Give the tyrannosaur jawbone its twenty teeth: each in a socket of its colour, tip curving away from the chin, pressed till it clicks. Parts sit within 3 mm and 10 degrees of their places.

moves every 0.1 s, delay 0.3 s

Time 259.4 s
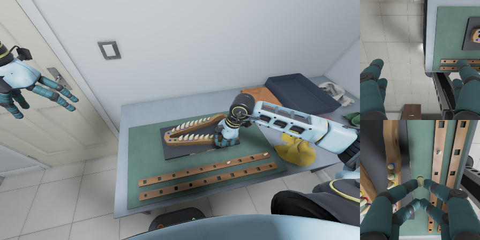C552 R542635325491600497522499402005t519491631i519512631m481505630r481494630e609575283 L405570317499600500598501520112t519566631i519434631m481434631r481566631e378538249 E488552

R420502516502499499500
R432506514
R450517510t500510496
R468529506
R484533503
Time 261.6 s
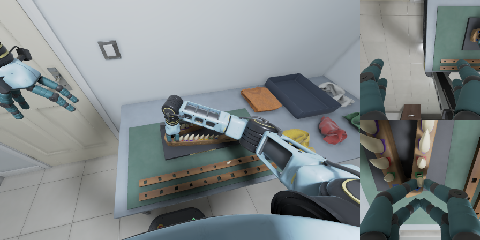C552 R489647337493600498522500403005t519490631i519511631m481505630r481494630e562590303 L405570317500600500598500520112t519566631i519434631m481434631r481566631e379539248 E488552

hold
R501503499
hold
hold
hold
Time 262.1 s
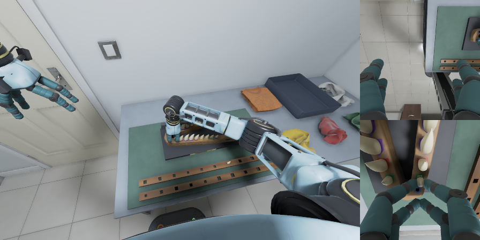C552 R489650338492600496522498403005t519490631i519511631m481505630r481494630e561590303 L405570317500600500598500520112t519566631i519434631m481434631r481566631e379539248 E488552

R501503499t500516492i500474485m500479487r500521487
R501507499t500522488i500467478m500471480r500528480
R501511499i500466478r500529480
R501512499m500471479
R502513499
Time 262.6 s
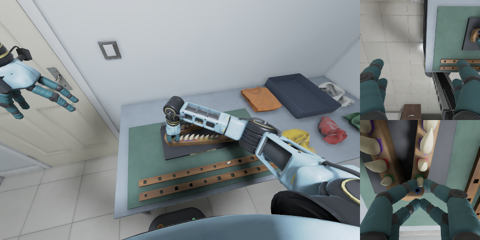C552 R489650338491600496522498403004t519491631i519511631m481505630r481495630e561591302 L405570317500600500598500520112t519566631i519434631m481434631r481566631e379539248 E488552

R502516499
R502516499499500501500t500522487i500467479
R502513499
R502506499
R502498499
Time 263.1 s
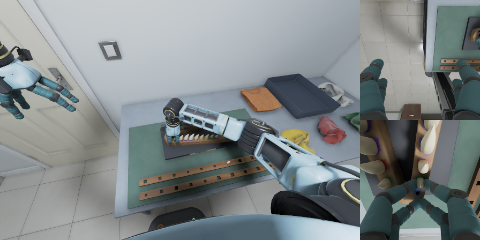C551 R489653339492600497523498403003t519491630i519510630m481505630r481495629e560591303 L405570317500600500598500520112t519566631i519434631m481434631r481566631e379539250 E488552

R502496499
R502496499
hold
hold
hold
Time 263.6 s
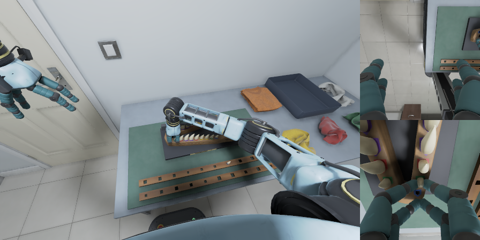C552 R489652338492600495523497403004t519491630i519511630m481505630r481495629e561591302 L405570317500600500598500520112t519566631i519434631m481434631r481566631e379539249 E488552

hold
R501499499
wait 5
Rm500472479r500528480
Rm500473479r500527480
Rt500522489i500469480m500475481r500525481
Rt500511496i500484493m500489493r500511493
R502498499t500499500i500501500m500503500r500496500
Rt500498500i500502500m500506501r500494501
Rt500497500i500503500m500507501r500493501
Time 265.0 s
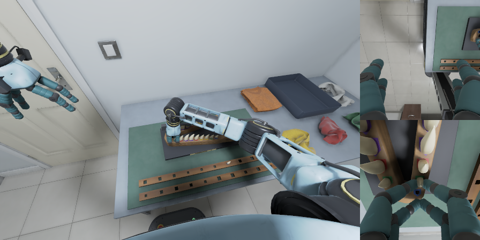C552 R489652338491599495523497403004t519491630i519510631m481505629r481495629e561591302 L405570317500600500598500520112t519566631i519434631m481434631r481566631e379539248 E488552

Rt500499499m500504500r500496500
R501499499m500501500r500499500
R501492499t500495500i500504500m500507501r500494501
R501480499r500493501
R507466497r500494501
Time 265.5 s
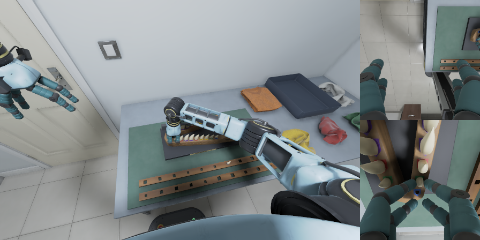C552 R489652338491599495522497403011t519487630i519514631m481511630r481488630e561591302 L405570317500600500598500520112t519566631i519434631m481434631r481566631e379539248 E488552

R518456493
R537461486
R558474477501500499500
R574488471
R582496468
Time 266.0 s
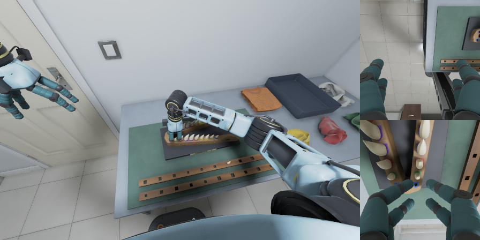C552 R492642337491599496522498403019t519482631i519517631m481518631r481482631e565588303 L405570317500600500598500520112t519566631i519434631m481434631r481566631e379539248 E488552

R584504467500500499500
R584511466500501498500
R583524466
R582537466
R572541471500500499500
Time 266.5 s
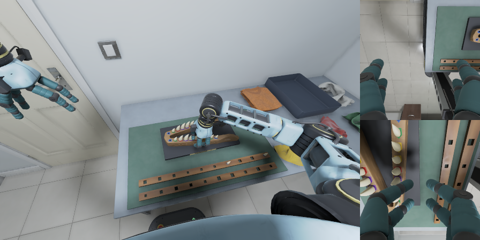C552 R520636326491600498522500402019t519482631i519518631m481518631r481482631e594584293 L405570317500600500598500520112t519566631i519434631m481434631r481566631e378539248 E488552

R555535477
R534522486
R516511493
R505503497500500499500
hold
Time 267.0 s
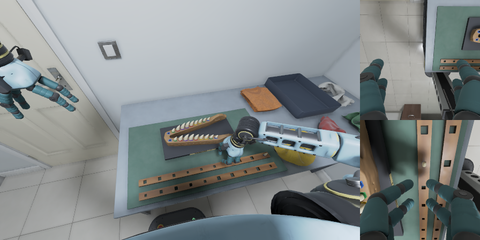C552 R554651313492600499521500402019t519482631i519518631m481518631r481482631e617569274 L404570317499600500598501520112t519566631i519434631m481434631r481566631e378539249 E488552

hold
hold
R500500499
hold
R499501499
hold
